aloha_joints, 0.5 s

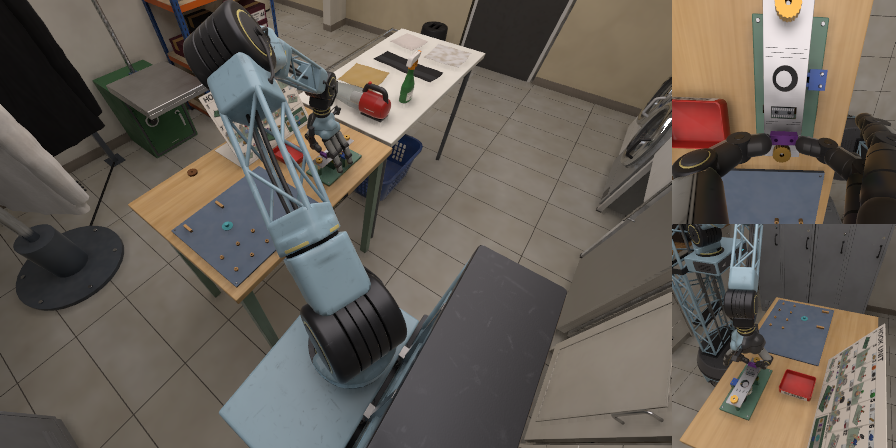R joints 21 55 -41 89 42 52 106, 564 -549 92, -1 -1 -100, -100 3 1, 28, tips 0 -27 158, 30 100 173, 0 24 160, -30 100 174. Torso joints 579. Base. Camera -16 144 863, 36 -47 -81, -80 -60 0
[0.359, 0.956, -0.721, 1.557, 0.729, 0.912, 1.842, 0.18, 0.000, -0.027, 0.158, 0.030, 0.100, 0.173, 0.000, 0.024, 0.160, -0.030, 0.100, 0.174, 0.579, 0.000, 0.000, 0.000]

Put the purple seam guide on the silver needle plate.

[0.348, 0.971, -0.725, 1.555, 0.723, 0.897, 1.849, 0.09, 0.000, -0.024, 0.157, 0.030, 0.100, 0.173, 0.000, 0.020, 0.159, -0.030, 0.100, 0.174, 0.579, 0.000, 0.000, 0.000]
